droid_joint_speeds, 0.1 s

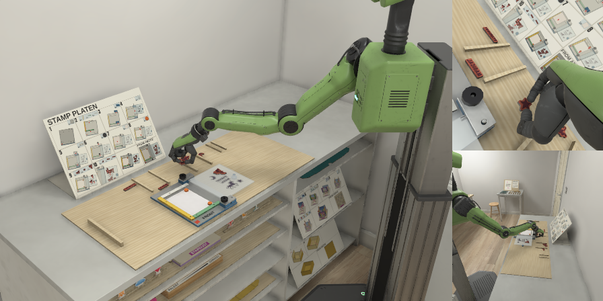R joints 36 10 57 -57 13, 679 -275 48, 0 -1 -100, 96 -28 0, 5, tips 18 32 107, 18 61 108, 7 43 69, -10 41 61. Torso joints 765. Base. Camera 602 1444 1067, -4 -87 -49, -100 4 2

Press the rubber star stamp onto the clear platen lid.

[0.00, 0.02, 0.21, -0.21, 0.00, 0.95, 0.000, 0.000, 0.000, 0.000, 0.000, 0.000, 0.000, 0.000, 0.000, 0.000, 0.000, 0.000, 0.000, 0.000, 0.000, 0.00]
